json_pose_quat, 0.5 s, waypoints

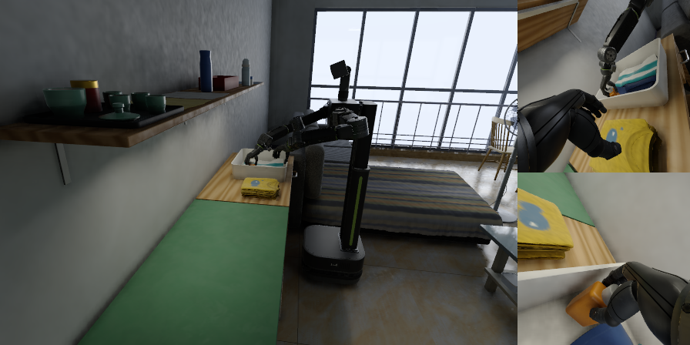R 609 181 869, 4 3 -100, 81 58 5, 29, tips 12 17 104, 17 58 105, 3 58 106, -10 58 102, -24 53 92. L 396 398 1001, 18 -18 -97, -69 68 -25, 52, tips 12 -7 104, 18 -72 105, 3 -72 105, -11 -71 102, -24 -74 91. Base. Camera 279 1964 1500, 15 -93 -35, -99 -16 2
{"right": {"position": [0.609, 0.181, 0.869], "rotation": [0.012, 0.457, 0.889, 0.024], "gripper": 0.029, "thumb": [0.012, 0.017, 0.104], "index": [0.017, 0.058, 0.105], "middle": [0.003, 0.058, 0.106], "ring": [-0.010, 0.058, 0.102], "little": [-0.024, 0.053, 0.092]}, "left": {"position": [0.396, 0.398, 1.001], "rotation": [0.051, -0.383, 0.915, -0.118], "gripper": 0.052, "thumb": [0.012, -0.007, 0.104], "index": [0.018, -0.072, 0.105], "middle": [0.003, -0.072, 0.105], "ring": [-0.011, -0.071, 0.102], "little": [-0.024, -0.074, 0.091]}, "base": [0.000, 0.000, 0.000]}

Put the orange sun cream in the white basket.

{"right": {"position": [0.609, 0.181, 0.867], "gripper": 0.034, "thumb": [0.013, 0.014, 0.104], "index": [0.017, 0.061, 0.105], "middle": [0.003, 0.061, 0.106], "ring": [-0.010, 0.061, 0.102], "little": [-0.024, 0.057, 0.092]}, "left": {"position": [0.397, 0.398, 1.001], "gripper": 0.053, "thumb": [0.012, -0.006, 0.104], "index": [0.018, -0.071, 0.105]}}
